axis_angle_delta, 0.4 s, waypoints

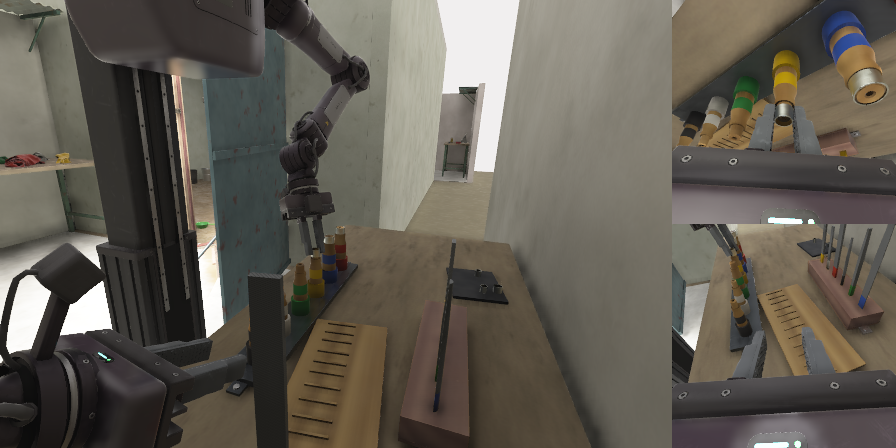R 305 -295 161, 16 91 -37, 98 -18 0, 38. L 228 121 120, 30 -25 -92, 64 77 0, 19. Base. Camera 505 -512 379, -33 90 -28, 94 34 2

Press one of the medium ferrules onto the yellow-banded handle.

right position: 0.0 0.0 0.0
left position: -0.1 0.0 -1.9; rotation: -0.03 1.00 -0.01 0.1; gripper: 0.0
